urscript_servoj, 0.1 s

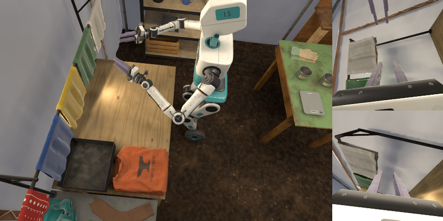R joints 57 33 -56 95 -12 -16 -24, 693 -41 1131, 81 56 17, 20 1 -98, 38. L joints 41 42 -35 103 -164 15 -57, 679 165 1130, 88 -45 17, 19 1 -98, 39. Torso joints 336. Base. Camera 293 1076 2304, 1 -46 -89, -99 -13 6
servoj([0.9900, 0.5796, -0.9848, 1.6547, -0.2038, -0.2777, -0.4276]) # right
rq_move(180) # right
servoj([0.7077, 0.7346, -0.6132, 1.7950, -2.8610, 0.2601, -0.9896]) # left
rq_move(178) # left
set_torso([0.336])
set_base([0.000, 0.000, 0.0000])

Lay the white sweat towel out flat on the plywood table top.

servoj([0.8655, 0.4353, -0.7875, 1.5224, -0.4242, -0.1082, -0.4670]) # right
servoj([0.6860, 0.6356, -0.5605, 1.6671, -2.8716, 0.0889, -1.1442]) # left
rq_move(184) # left
set_base([0.000, 0.000, -0.0003])
